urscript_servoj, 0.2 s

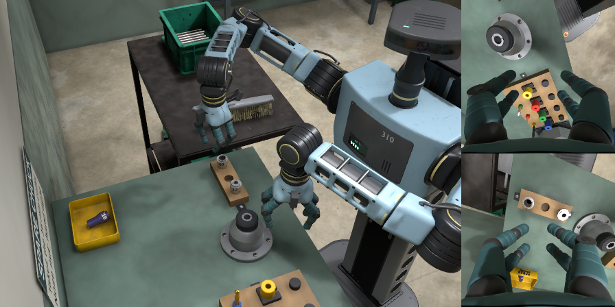R joints 134 66 -115 114 -68 98 130, 407 -279 172, 0 1 -100, -10 100 1, 27, tips 19 -21 131, 19 22 131, -19 22 131, -19 -22 131. L joints 111 24 -87 97 -70 98 -142, 421 36 187, 1 -1 -100, -79 61 -2, 67, tips 19 42 131, 19 -41 131, -19 -41 131, -19 41 131. Torso joints 648. Base. Camera 898 502 1025, -41 -59 -70, -82 57 0
servoj([2.3393, 1.1503, -2.0046, 1.9854, -1.1846, 1.7036, 2.2697]) # right
rq_move(194) # right
set_thumb([0.019, -0.021, 0.131]) # right
set_index([0.019, 0.022, 0.131]) # right
set_middle([-0.019, 0.022, 0.131]) # right
set_ring([-0.019, -0.022, 0.131]) # right
servoj([1.9439, 0.4141, -1.5236, 1.6923, -1.2182, 1.7079, -2.4851]) # left
rq_move(102) # left
set_thumb([0.019, 0.042, 0.131]) # left
set_index([0.019, -0.041, 0.131]) # left
set_middle([-0.019, -0.041, 0.131]) # left
set_ring([-0.019, 0.041, 0.131]) # left
set_torso([0.648])
set_base([0.000, 0.000, 0.0000])

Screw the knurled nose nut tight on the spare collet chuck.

servoj([2.3400, 1.1487, -2.0041, 1.9844, -1.1841, 1.7049, 2.2701]) # right
set_index([0.019, 0.021, 0.131]) # right
servoj([1.9579, 0.4351, -1.5385, 1.7083, -1.2005, 1.7065, -2.4836]) # left
rq_move(103) # left
set_thumb([0.019, 0.041, 0.131]) # left
set_base([0.000, 0.000, 0.0002])
